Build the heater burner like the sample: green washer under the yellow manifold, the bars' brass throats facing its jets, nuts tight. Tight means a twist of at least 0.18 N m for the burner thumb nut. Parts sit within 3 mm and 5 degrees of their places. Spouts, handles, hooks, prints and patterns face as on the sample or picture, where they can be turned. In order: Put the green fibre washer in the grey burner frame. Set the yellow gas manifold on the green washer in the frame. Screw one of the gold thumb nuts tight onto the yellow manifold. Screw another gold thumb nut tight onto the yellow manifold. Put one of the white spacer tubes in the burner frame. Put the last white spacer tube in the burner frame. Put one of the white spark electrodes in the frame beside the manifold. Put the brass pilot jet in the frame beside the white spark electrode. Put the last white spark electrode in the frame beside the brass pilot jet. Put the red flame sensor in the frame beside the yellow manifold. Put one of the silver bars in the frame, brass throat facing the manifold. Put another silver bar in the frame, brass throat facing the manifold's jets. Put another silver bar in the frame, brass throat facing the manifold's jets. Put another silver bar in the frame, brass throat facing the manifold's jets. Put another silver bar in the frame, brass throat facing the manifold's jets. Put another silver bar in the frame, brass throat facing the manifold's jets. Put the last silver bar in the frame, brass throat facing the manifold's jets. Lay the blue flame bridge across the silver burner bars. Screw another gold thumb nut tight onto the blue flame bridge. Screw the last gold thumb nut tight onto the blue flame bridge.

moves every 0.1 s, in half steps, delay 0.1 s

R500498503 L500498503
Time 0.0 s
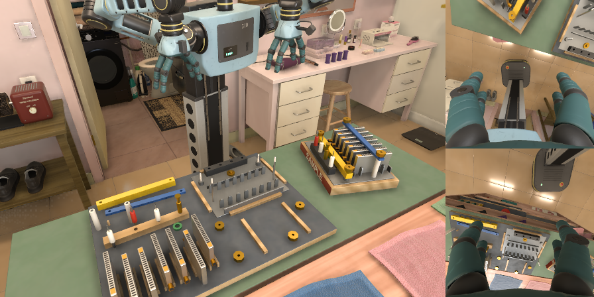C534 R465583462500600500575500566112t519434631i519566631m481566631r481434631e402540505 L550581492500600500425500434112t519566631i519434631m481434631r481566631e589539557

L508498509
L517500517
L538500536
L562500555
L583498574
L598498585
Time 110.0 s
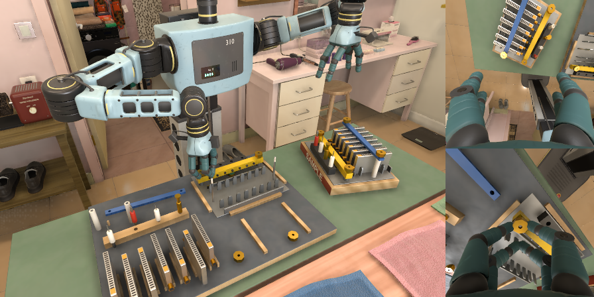C534 R484636418508600496539500592017t517485630i519517630m481504628r481495628e404574417 L586581468500600500415500447112t519566631i519434631m481434631r481566631e606552537

hold
hold
hold
R498498501500516500500t503529484i499459472
R497498500500528500500i499459472
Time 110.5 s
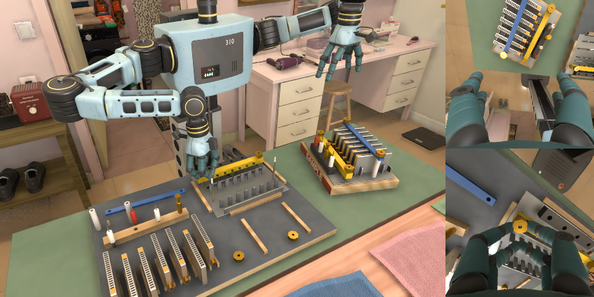C534 R484636417507600495550500587017t517485630i519518630m481504628r481495628e404575417 L586581468500600500415500447112t519566631i519434631m481434631r481566631e606552537

R497498500500528500500i498459472
Ri498459472
Ri498459472
Ri498459472
Ri498459472
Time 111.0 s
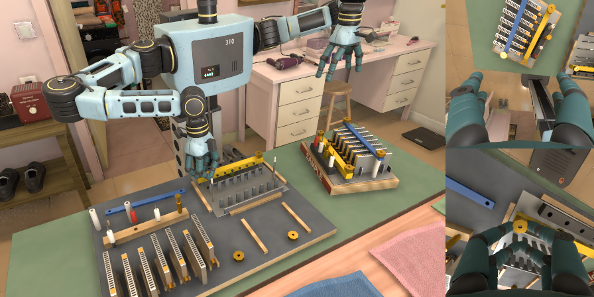C534 R483636417507600495560500580017t517484630i519518630m481504628r481495628e404575417 L586581468500600500415500447112t519566631i519434631m481434631r481566631e606552537

Rt501522489i498467481m500474481r500526482
R500496503t500508497i499488496m500490495r500510495
R500494503t500499500i500501500m500501500r500499500
R500492503t500497500i500503500m500503500r500497500
R498490501t501496500i500505500m500505500r500495500
R498482501t501493500i500507500m500514501r500488501
R496472501500500500500t501494500m500514502r500488502
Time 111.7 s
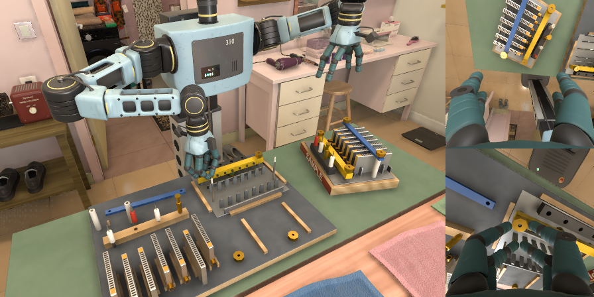C534 R483635417507600495561500579026t517480631i519522631m481508629r481490628e404574417 L586581468500600500415500447112t519566631i519434631m481434631r481566631e606552537

R489452496500496500500t501498500i500501500m500512502r500489502
R477438485500492500500t501504500i500496500m500503501r500497501
R450436466500484500500m500500501r500500501
R424448447501474502500t500504500i500496500
R402462431501466502500t500501500m500497500r500502500
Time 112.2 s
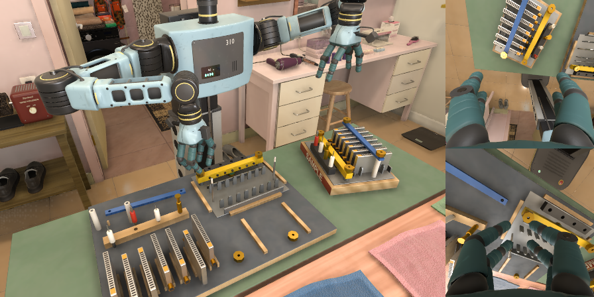C534 R476623412507600495554500584026t519480631i519522631m481520631r481480631e396571422 L586581468500600500415500447112t519566631i519434631m481434631r481566631e606552537

R392472424500464500500t500508498i500488497m500487496r500513496
R388478422498462501500t500502500i500496499m500496499r500504499
R388482422498462501500t500499501i500500501m500503501r500497501
R389486424498462501500m500507502
R395494428498464501500
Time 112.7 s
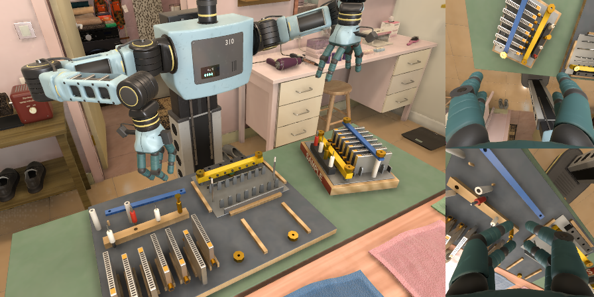C534 R453618394509600498528499596020t519481631i519518631m481517631r481483631e383569435 L586581468500600500415500447112t519566631i519434631m481434631r481566631e606552537

R414518441498472501500
R438540458498480501500r500499500
R465548477498488501500
R485542492
R497524500
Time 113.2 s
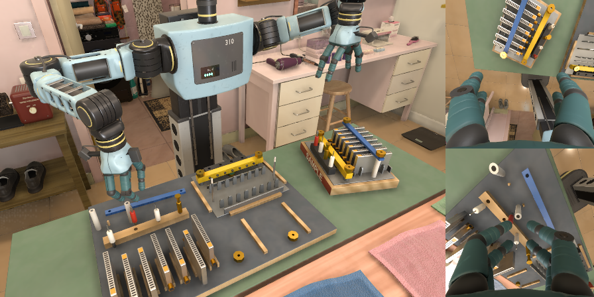C534 R441624385509600499513500599022t519481631i519519631m481519631r481481631e381569439 L586581468500600500415500447112t519566631i519434631m481434631r481566631e606552537

hold
hold
hold
R500508503
R498520501
